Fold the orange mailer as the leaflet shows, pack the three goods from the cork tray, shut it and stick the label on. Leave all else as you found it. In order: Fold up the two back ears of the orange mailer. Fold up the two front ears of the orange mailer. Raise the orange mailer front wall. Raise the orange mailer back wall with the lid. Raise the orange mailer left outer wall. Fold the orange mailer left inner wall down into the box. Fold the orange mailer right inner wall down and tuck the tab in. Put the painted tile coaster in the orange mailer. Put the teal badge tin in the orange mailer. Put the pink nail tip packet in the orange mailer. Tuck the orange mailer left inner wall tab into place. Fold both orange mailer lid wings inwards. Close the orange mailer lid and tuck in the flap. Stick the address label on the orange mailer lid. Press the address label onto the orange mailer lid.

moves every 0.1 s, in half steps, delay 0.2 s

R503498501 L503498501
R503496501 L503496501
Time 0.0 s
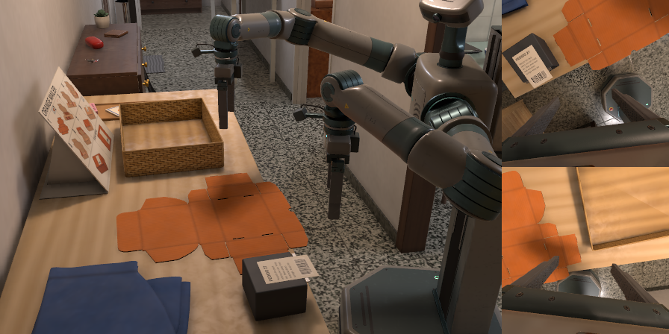C527 R482655630500600500511500599128e538599693 L546660517500600500511500599128e598614454

R503490501e498494494 L503488501e498490501
R503480503e499484496 L501478502e498478501
R503468503e499472496 L501466502e498466501
R503456503e499462496 L503456503e498456501
R503444501e498452494 L503446503e498448501
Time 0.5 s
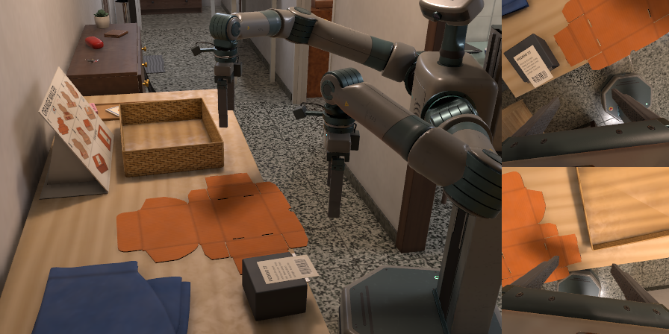C527 R482652630500600500511500599128e538597693 L546657517500600500511500599128e598611454

R503434501e500442494 L503436501e496440501
R503430501e500438494 L503430501e496436501
R503432501e500438494 L503430501e496436501
R503434501e500440494 L503432503e496436501
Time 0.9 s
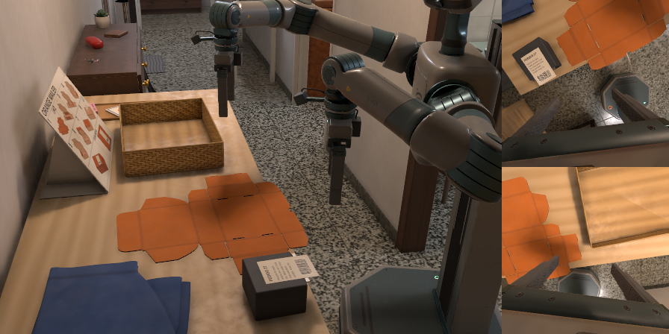C527 R482643630500600500511500599128e539588693 L546648517500600500511500599128e598602454

R503438501e498442494 L503436503e498438501
R501436504e500442494 L503436501e498436501
R501440504e498446494 L503440501e498440501
R503438503e498446494 L501440502e498440501
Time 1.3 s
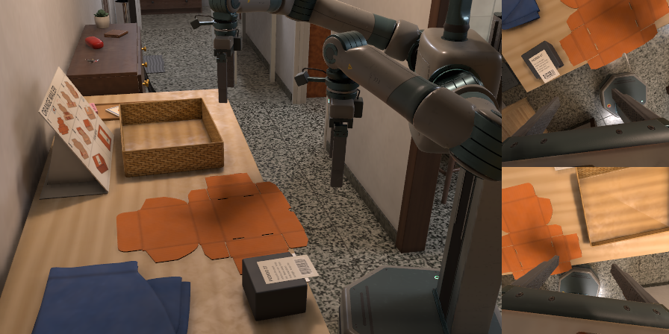C527 R482633630500600500511500599128e539578692 L546638517500600500511500599128e598592454

R503442501e499446496 L503442501e498442501
R503442501e499444496 L503440501e498440501
R503440501e498444494 L503440503e498440501
R503438501e498444494 L503438503e496440501
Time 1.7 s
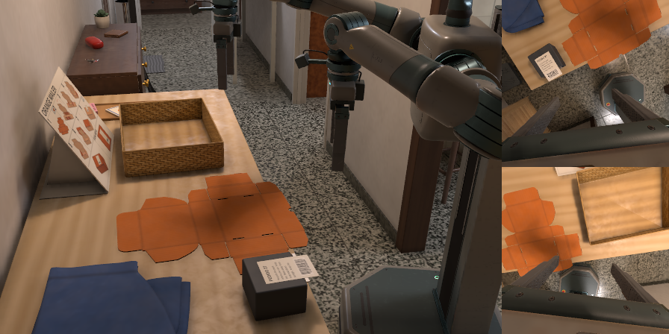C527 R482622630500600500511500599128e539568692 L546627517500600500511500599128e598583454

R503438503e498444494 L503438503e496438501
R503438503e498442494 L503438501e498438501
R503436503e500440494 L503436501e498436501
R503438501e500442494 L501436502e498438501
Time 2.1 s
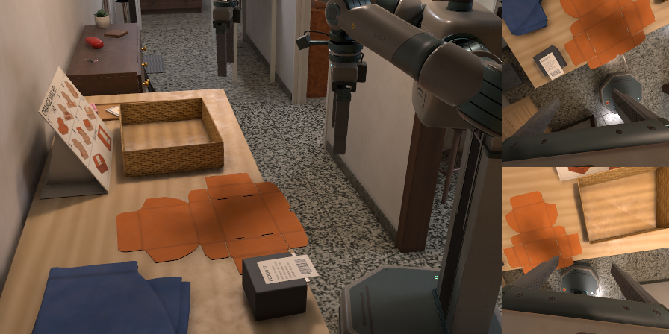C527 R482614630500600500511500599128e539559693 L546619517500600500511500599128e598573454

R503440501e498444494 L503438503e496440501
R503442501e498446494 L503440503e496440501
R503442503e498446494 L503442503e498440501
R503442503e498448494 L503442501e498442501
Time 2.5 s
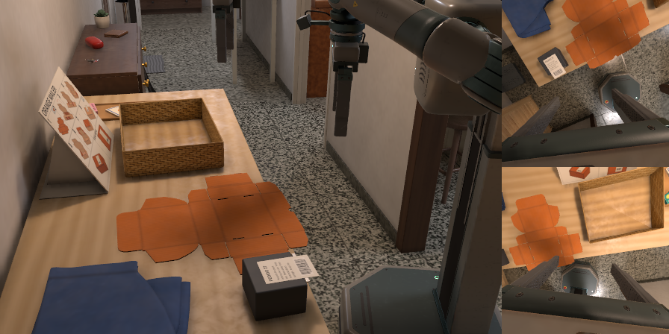C527 R482603630500600500511500599128e539549692 L546608517500600500511500599128e598563454

R503440503e498446494 L503442501e498442501
R503440503e498446494 L503440501e498442501
R503444501e498446494 L503444501e498442501
R503452501e497450497 L503450503e498446501
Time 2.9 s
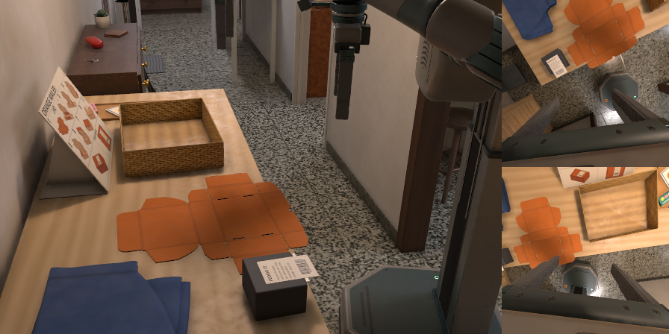C527 R482595630500600500511500599128e539540693 L546600517500600500511500599128e598554454

R503462501e497460497 L503462503e498456501
R503474503e497474497 L503472503e498468501
hold
hold
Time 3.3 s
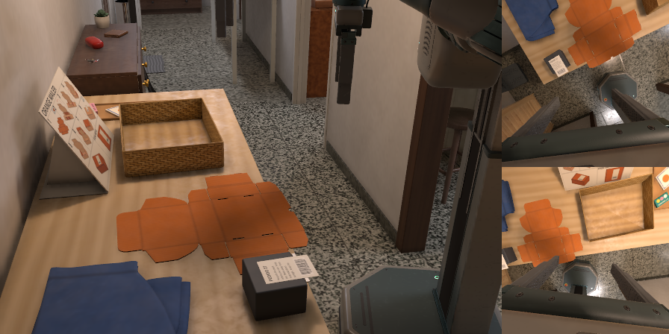C527 R482588630500600500511500599128e538532693 L546593517500600500511500599128e599547454

hold
L501496502
B503500505
B510501517
B521502534
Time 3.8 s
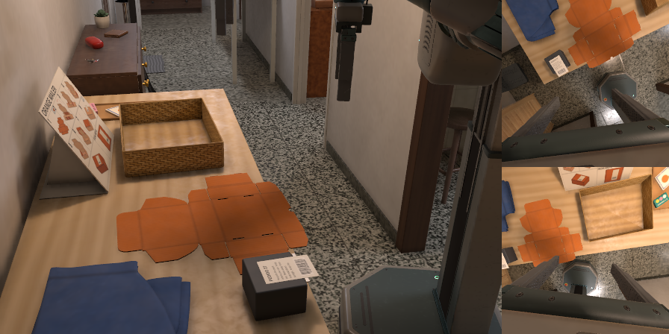C527 R482588629500600500511500599128e538532693 L546593517500600500511500599128e599546454

R497500499 B530503550
B537503562
B541504569
B543505571
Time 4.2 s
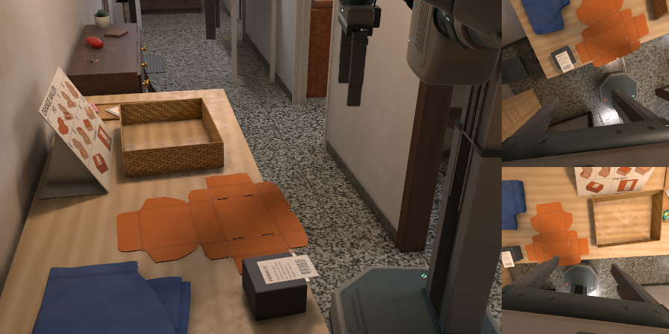C527 R468588603500600500496500600128e517532677 L548593502500600500495500600128e609546449

B541505568
B536504561
B528502549
B519501533
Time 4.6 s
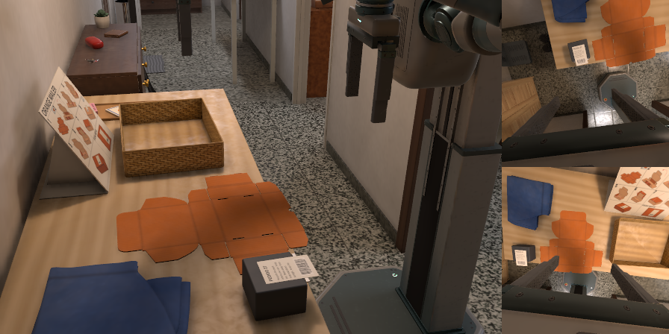C527 R457588572500600500479500598128e491532650 L554593486500600500479500598128e625546443

B509501515
hold
L505496507
hold
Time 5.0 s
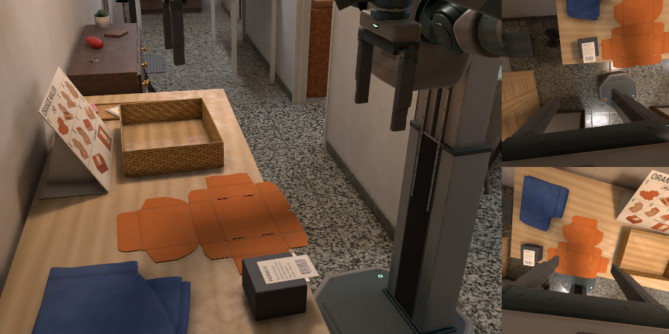C527 R455587561500600500473500596128e484531641 L557593481500600500473500596128e630546442

hold
hold
hold
hold
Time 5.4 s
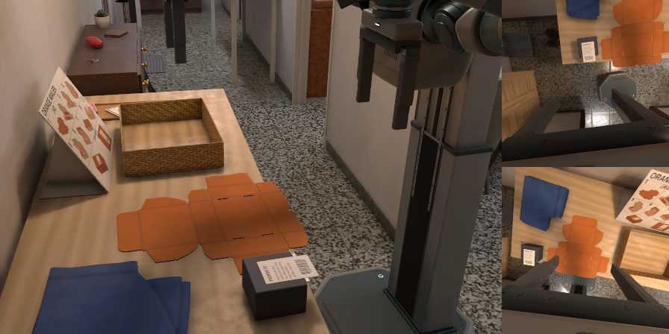C527 R456587561500600500473500596128e484532641 L557593481500600500473500596128e630546442

hold
hold
R503500501
R506502498497502499500
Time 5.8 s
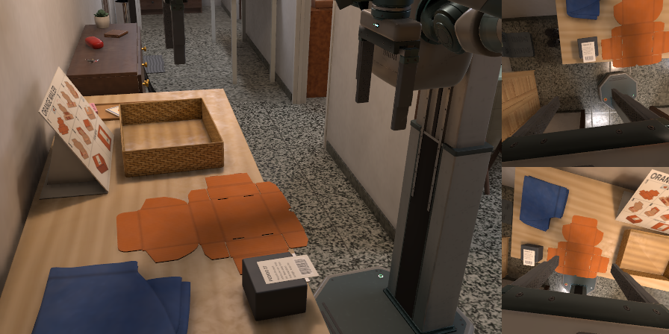C527 R456587561500600500473500596128e484532641 L557593481500600500473500596128e630546442

R510504492496502495500
R518506486492504490500e499508496
R524508480489506487500e499510496
R532510472485508484500e497510499
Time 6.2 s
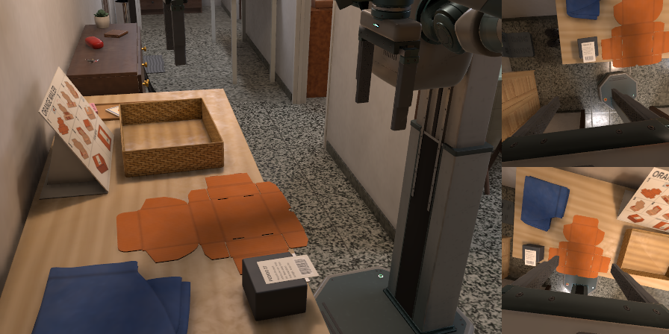C527 R457588560502600498474502597128e484533641 L557593481500600500473500596128e630546442

R538512466481510479500e496514501
R544510459478512476500e494516502
R550508452476516471500e494518502
R556504446474520467500e493524503
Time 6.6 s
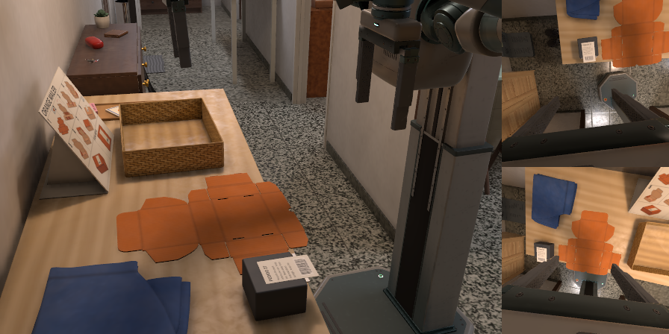C527 R462590554512599489480514597128e483534642 L557593481500600500473500596128e630546442

R560500440472522462500e492526501
R563492435469526459500e489530504
R563482430468530452500e490532508
R560472427467534449500e489534511
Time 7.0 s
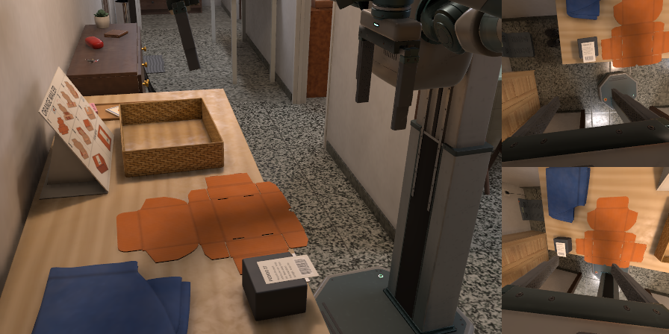C527 R471591544528592472496531595128e482537643 L557593481500600500473500596128e630546442

R554464425469538443500e490534508
R546454424470542439500e491532510
R534444422469546433500e490534508
R521436423472550427500e490540513
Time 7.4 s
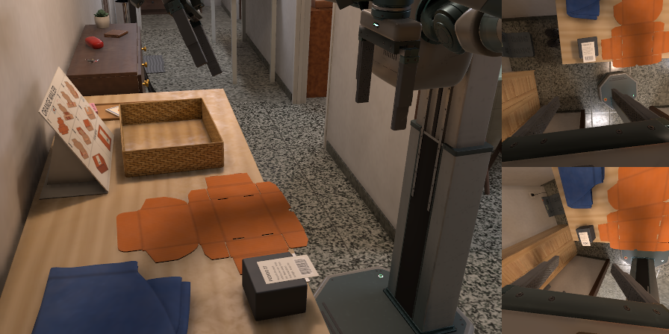C527 R479586531544574449525544586128e480541645 L557593481500600500473500596128e630546442

R504430423475554424500e491544514
R486430426478558421500e491542516
R469440431479560420500e492534514
R457456435483562425500e494530517
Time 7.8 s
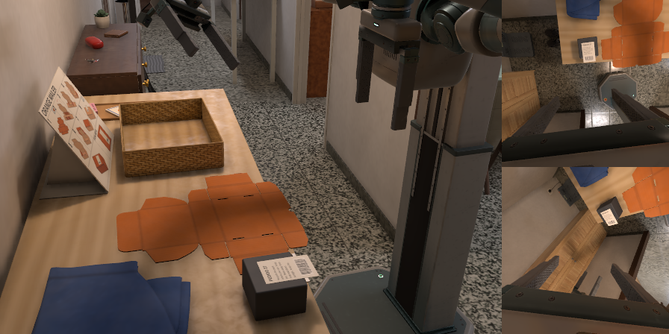C527 R481576518550545426565537566128e479547648 L557593481500600500473500596128e630546442

R452482444490560435500e496518512
R456512453497558449500e497510510
R465540464504554466500e499500509
R474566478511550483500e501488502
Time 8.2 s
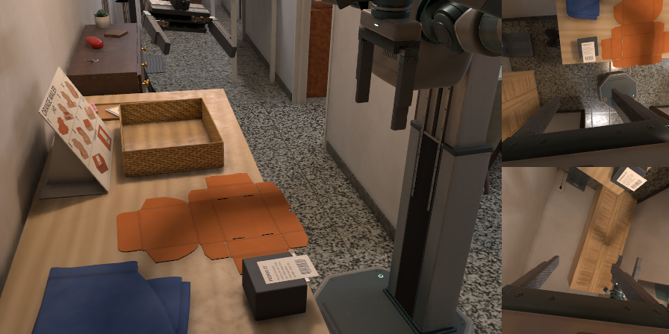C527 R473572507532521408594508534128e478549650 L557593481500600500473500596128e630546442

R484588493516546498500e503480501
R491606510521542509500e506468498
R493612526526540516500
R488616546527540520500
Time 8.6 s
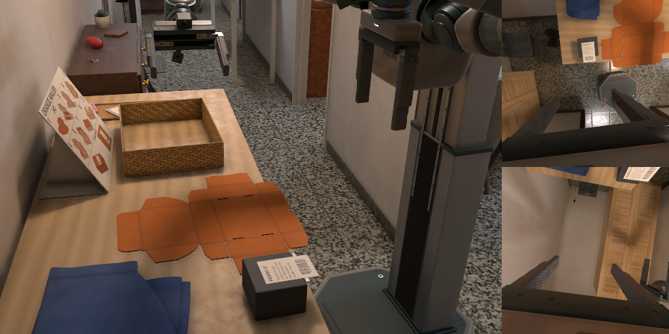C527 R470584505511527404599503512128e479547651 L557593481500600500473500596128e630546442

R477612563529542519500
R460604578528546511500
R443592591524554501500e504478509
R426582602520566486500e500494515
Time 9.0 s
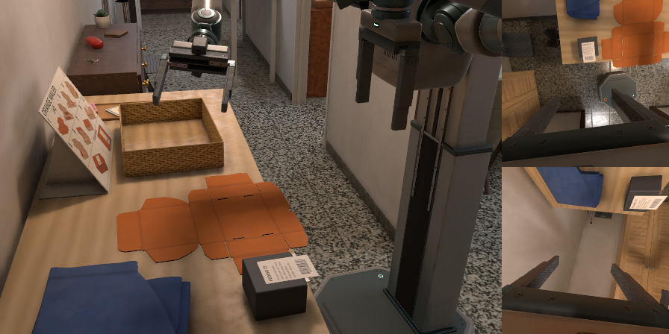C527 R467603513486541410599512490128e480541652 L557593481500600500473500596128e630546442

R413578613514578471500e494514524
R403576624508590454500e491530532
R401580637501602442500e488546541
R409586645495608431500e487564544
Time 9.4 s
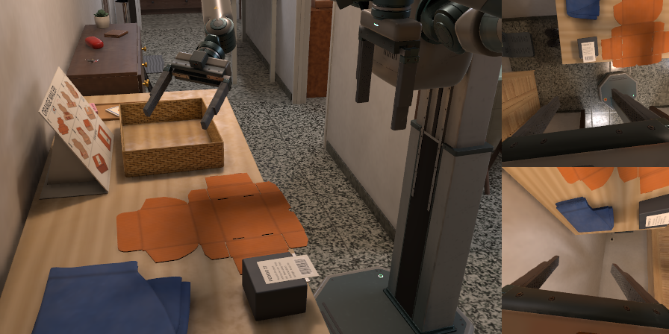C527 R454616530459552425588501453128e479542657 L557593481500600500473500596128e630546442

R425590649491610428500e489568547
R446592648491608426500e490574547
R469592645491602428500e494572550
R491588641495598431500e497570546
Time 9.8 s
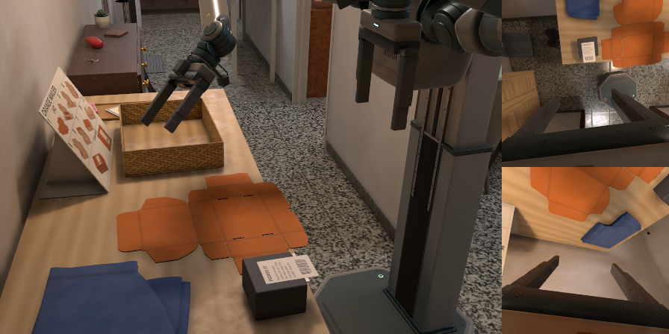C527 R440632557445571456533469411128e477553665 L557593481500600500473500596128e630546442

R509584634496590435500e499566541
R525576625500584440500e502564542
R537568617502578444500e503558542
R546560607505570447500e505556535
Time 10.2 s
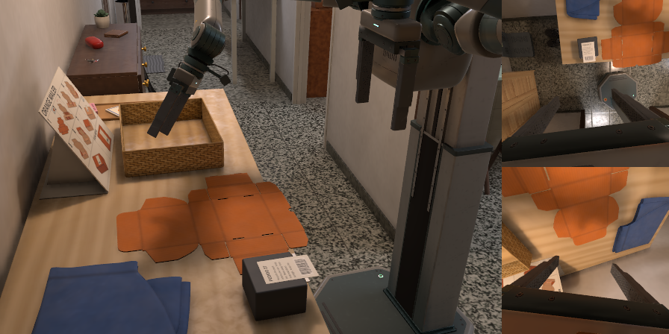C527 R441645576455586476480464409128e477563674 L557592481500600500473500596128e630546442

R551550596506564450500e506550532
R553540587507556457500e506544528
R553532576508550460500e506538528
R550526566508542465500e506534521
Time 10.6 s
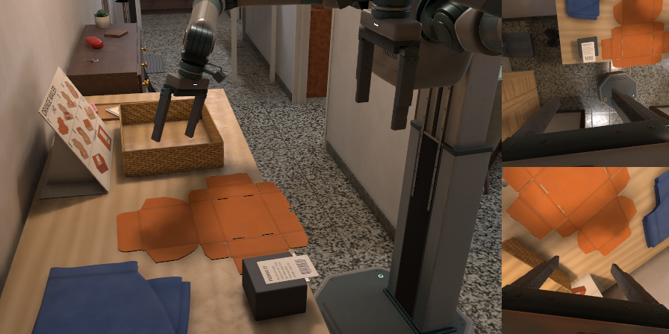C527 R449654591476597491439478424128e478572680 L557593481500600500473500596128e630546442

R543518556507536469500e505528519
R540514547507528474500e505520519
R532508537505522481500e504520511
R524504527505516485500e504514509
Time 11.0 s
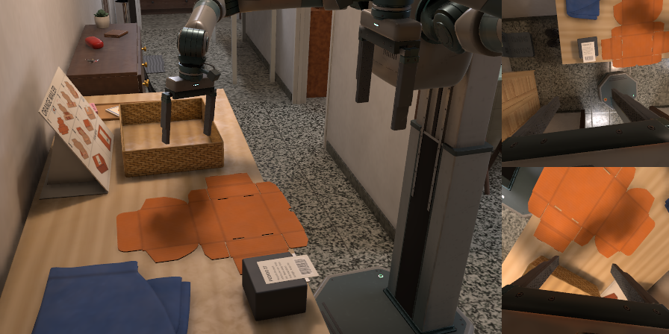C527 R456658601493600498421493439128e479576684 L557593481500600500473500596128e630546442

R518502519503510490500
hold
hold
hold
